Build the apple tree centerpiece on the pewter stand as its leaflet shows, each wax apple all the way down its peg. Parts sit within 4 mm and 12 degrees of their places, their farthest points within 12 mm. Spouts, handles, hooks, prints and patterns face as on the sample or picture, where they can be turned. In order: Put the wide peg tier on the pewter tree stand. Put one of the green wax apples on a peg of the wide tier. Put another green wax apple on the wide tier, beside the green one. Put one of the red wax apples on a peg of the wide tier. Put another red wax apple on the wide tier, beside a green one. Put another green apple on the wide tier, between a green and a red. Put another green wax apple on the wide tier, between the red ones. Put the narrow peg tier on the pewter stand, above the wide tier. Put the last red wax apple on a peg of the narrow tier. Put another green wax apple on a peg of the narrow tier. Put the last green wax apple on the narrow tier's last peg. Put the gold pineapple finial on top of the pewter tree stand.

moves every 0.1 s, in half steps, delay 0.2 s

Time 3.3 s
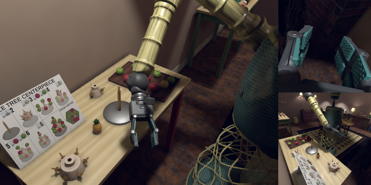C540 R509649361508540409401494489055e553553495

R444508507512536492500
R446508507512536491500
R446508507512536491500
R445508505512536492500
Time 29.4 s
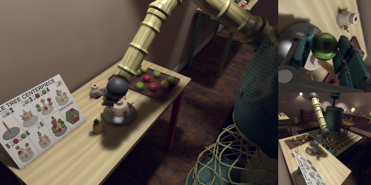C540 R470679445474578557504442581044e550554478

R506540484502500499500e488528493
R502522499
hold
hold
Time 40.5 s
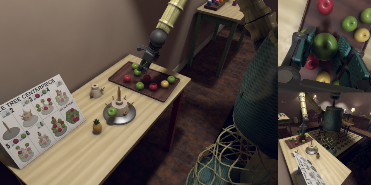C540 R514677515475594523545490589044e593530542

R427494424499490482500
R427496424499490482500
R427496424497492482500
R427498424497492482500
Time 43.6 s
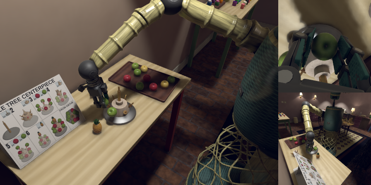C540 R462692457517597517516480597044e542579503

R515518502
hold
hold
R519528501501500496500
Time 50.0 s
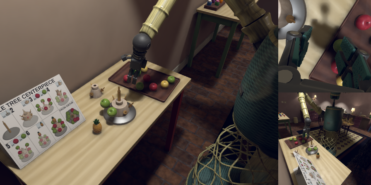C540 R503677492483598513528492596056e580540539

R590528540498504515500
R587528538498502515500
R585536537497502513500
R575544533499502511500
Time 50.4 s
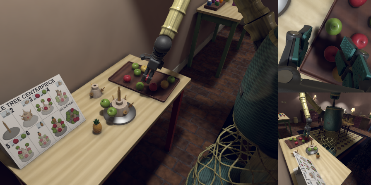C540 R523682501472595512532497595056e591533543

R548550524500502506500
R520548513
R504532505
R500512500
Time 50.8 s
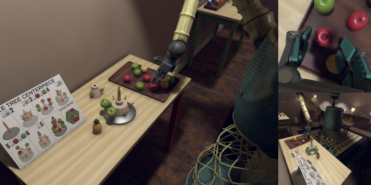C540 R537691507465593512533501594056e597540558

hold
hold
hold
hold
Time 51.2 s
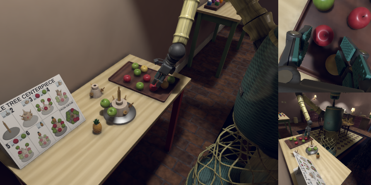C540 R537694507465593512533500594056e596544560

R499502498
R499502496
R497502497
hold
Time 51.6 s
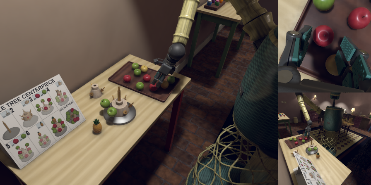C540 R537694507465593512533500594056e595544560

hold
hold
R496518499
R490536501
R486548502501500502500
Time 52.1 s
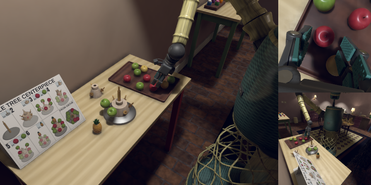C540 R537694507465593512533500594056e595544559

R485550504
R486542504
R488530503
R496518499
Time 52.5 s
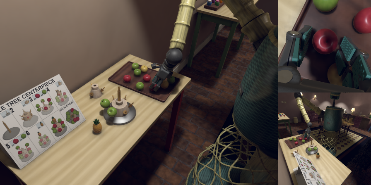C540 R534703508465593512533500594056e589552562

hold
hold
hold
hold
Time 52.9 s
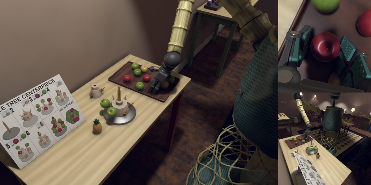C540 R532707508465593512533500594056e586556562

R500502500500500500480
hold
hold
hold
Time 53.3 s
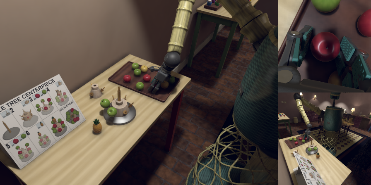C540 R532707508465593512533500594048e587556563

hold
R499500498
R499496498
R500478500500500500490
R499458496e524448481
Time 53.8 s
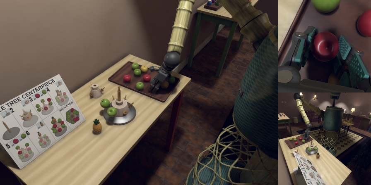C540 R532707508465593512533500594044e587556563

R496438478500504506500e530446481
R493432458498506515500e531460493
R487444444494508522500e519492509
R483460432491510529500e497522518
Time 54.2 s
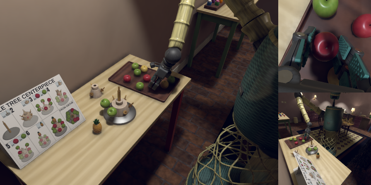C540 R532698506463592512534501594044e591549560

R480472427492510533500e477540513
R476478421491510534500e461546500
R474484420491510534500e444548486
R471490423491510534500e434550470
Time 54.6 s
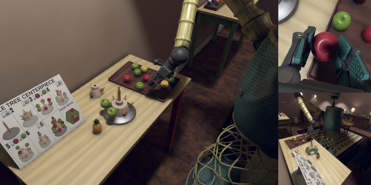C540 R528687492446584512539512591044e589552562

R465498425491512534500e426554458
R461502426491510534500e423562453
R457508427492510533500e425590467
R454514432491510529500e435616483
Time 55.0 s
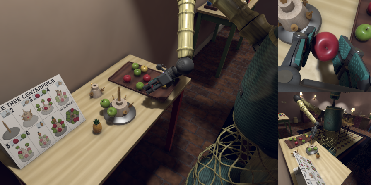C540 R522684476429569512542528586044e575563556

R454522453495506520500e456608498
R458524474497502511500e475566499
R476518490e491526498
hold
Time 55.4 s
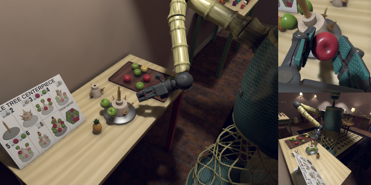C540 R512687462418555515542540582044e561585551

hold
R500502500
R498504499
R493512498504502501500
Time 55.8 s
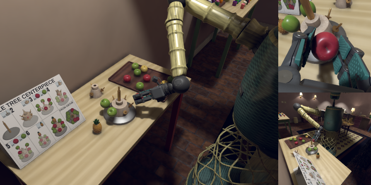C540 R509689461416553515541542581044e559589550

R489520497507504502500
R485524498
R483524498
R485522498e496518501
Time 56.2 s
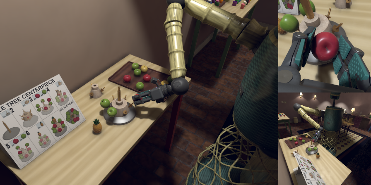C540 R508691460416552517541540582044e557590548

R484524500e500530508
R484524500e502532514
R485520500e504534514
R492514500
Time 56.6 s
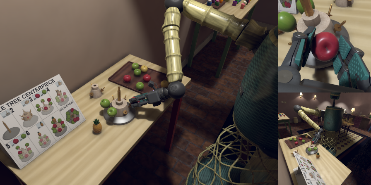C540 R504695460416552518542539582044e556596548

hold
hold
R492514500
R490518501
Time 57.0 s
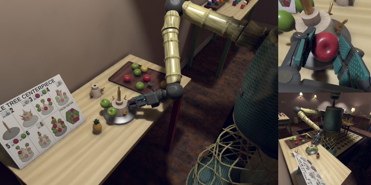C540 R503697460416551518542539582044e556600549

hold
hold
R494512502
R498506501
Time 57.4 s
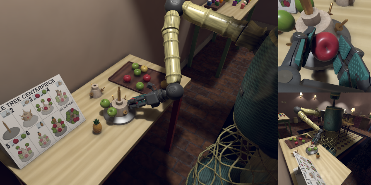C540 R503697460416551518542539582044e556600549

hold
R498506501
hold
hold
R500502500
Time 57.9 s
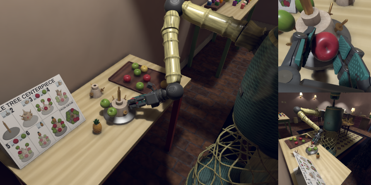C540 R503697460416552518542539582044e556600549

hold
hold
hold
R500502500500500500512
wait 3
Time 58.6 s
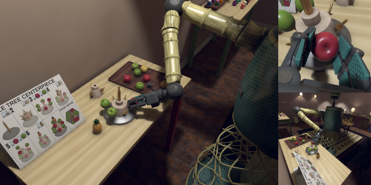C540 R503697460416552518542539582048e556600550

hold
R502502499
R508496500
R525484501
R541470514501500496500
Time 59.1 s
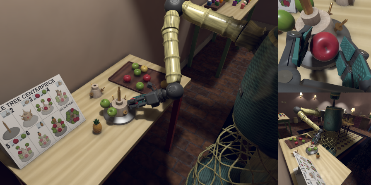C540 R503697460416552518542539582056e556600550

R555460543503500489500
R558458569505498482500
R554462585506496476500e596424584
R548470593507494473500e609424586
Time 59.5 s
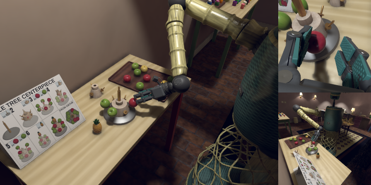C540 R513689466419556518543536583056e562595556

R543476598509494471500
R538484602508496469500
R533494605508496469500
R525504607506494469500
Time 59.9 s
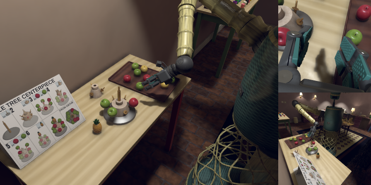C540 R523682487431570518545523586056e584580574

R517514607507496471500
R511524607509496471500
R507536602507496473500
R502544589506496478500
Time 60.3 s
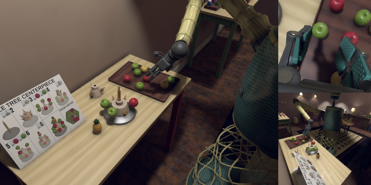C540 R528683510447583519545509589056e608575587

R496550559
R494544531503500495500
R497524511
hold
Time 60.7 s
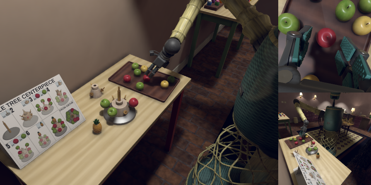C540 R528693527457588520544500590056e618576592

R501502498
hold
hold
R496518501
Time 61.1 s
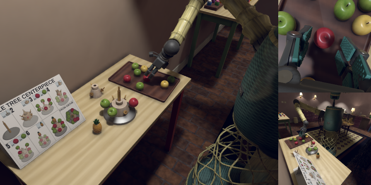C540 R528694528458588521544500590056e617577592

R490534503500502500500
R485544504
R483546507
R485538506498500501500
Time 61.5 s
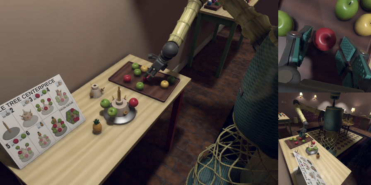C540 R527699528458588521544499590056e614579592

R489528505
R494516502500500500500
hold
hold
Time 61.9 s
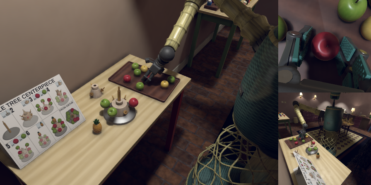C540 R524707530458589521545500589056e610583591

hold
hold
hold
hold
R502500499
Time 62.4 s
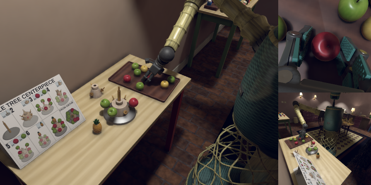C540 R524707530458588521545500589056e609583591

hold
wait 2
R499502498500500500480
hold
hold
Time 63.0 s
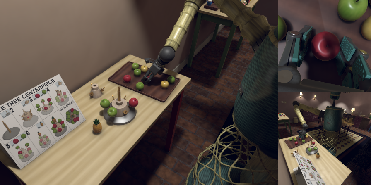C540 R524707530458588521545500589056e609583591

R500502500
hold
R500500500
R500488500
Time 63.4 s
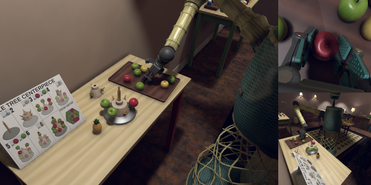C540 R524707530458588521545500589044e609583591

R499468498
R491448490498500499500
R475434476495500495500
R455436458491502490500
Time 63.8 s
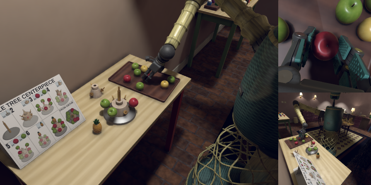C540 R523702530458589520545500590044e611581591

R440450446484502486500
R430464440479502483500e452474461
R427472437476502482500e449490466
R426478435474502482500
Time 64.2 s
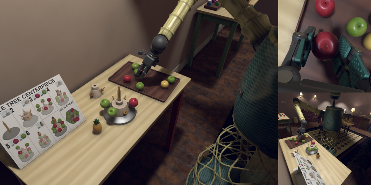C540 R513689520466593512546505589044e607571585

R426480433475502484500
R426486433477504484500
R426492435477504484500
R424498436474502482500
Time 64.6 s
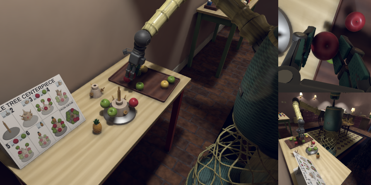C540 R496683506479598495549515586044e594571577

R424502436474502482500
R426508433477502485500
R430514434480504487500
R445522443485504490500
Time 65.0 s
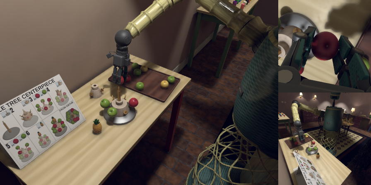C540 R479682492492597477554523581044e578580569

R465532456
R484530473498500501500
R497516490
hold
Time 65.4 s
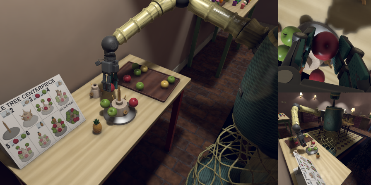C540 R469687480498595469556527578044e566590559

hold
hold
hold
R504508493
R508514485
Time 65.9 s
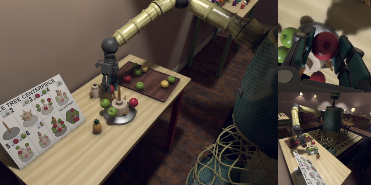C540 R469688480497595468556528578044e565591559

R510518483
R510520485
R511520487
R509520487
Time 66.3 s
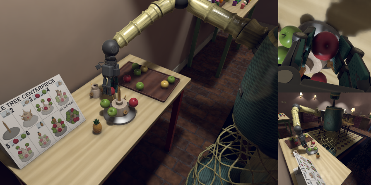C540 R470691477497595469556527578044e564591558

R508520485
R509518487
R506510492
hold
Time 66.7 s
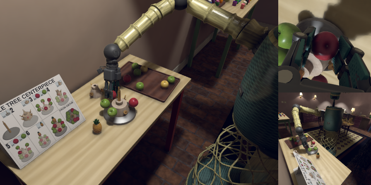C540 R472695475497595469556527578044e563593557

hold
R506516492
R508518490
hold
R506518490
R504512493
R501506498
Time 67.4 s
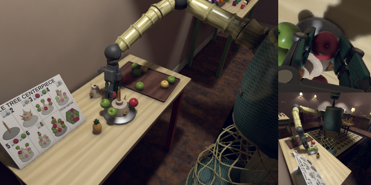C540 R472695475497595469556528578044e563592557

R501504498
hold
hold
R500502500
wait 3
R499502498500500500512
hold
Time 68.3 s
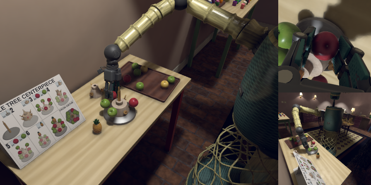C540 R472695475497595469556527578044e563593557

hold
hold
R500500500
hold
R501492502
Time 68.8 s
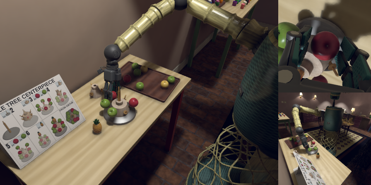C540 R472695475497595468556527578056e563593557

R499476511
R504464530502500499500
R516462558507502502500
R528468579512506505500
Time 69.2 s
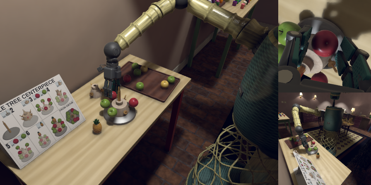C540 R472691476497595469556527578056e564591558

R538476587517508508500
R541484590522508511500
R541488590524508512500
R543492590524510512500
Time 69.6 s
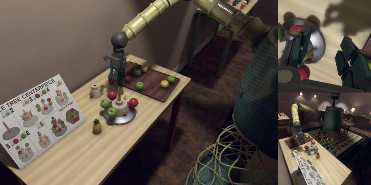C540 R479684494491597478558522578056e574583566

R543496590524510510500
R544500592524510510500
R544502592524510510500
R544506592524510512500
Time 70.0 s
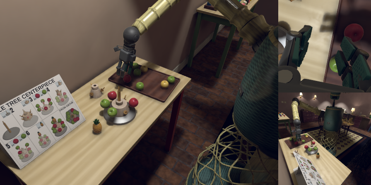C540 R488682514482598496562514577056e587572573

R544508592524510512500
R544512592525510510500
R541516590525510510500e546492523
R539522589524508510500
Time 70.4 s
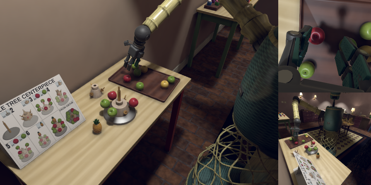C540 R498683534473595515567507574056e600566578

R538530587519508509500
R531536575514506506500
R516544550509504504500
R505542526
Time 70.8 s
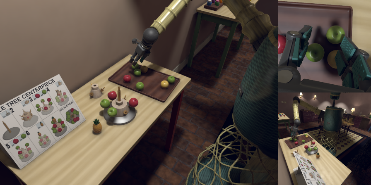C540 R507688554468590531571501570056e609567584

R500524508
hold
hold
hold
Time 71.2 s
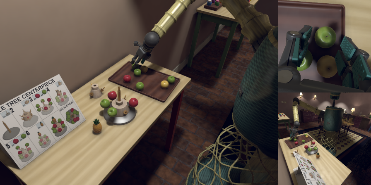C540 R508695559468589534572500569056e610571586

R495518504
R492534508
R489544513
R487544514
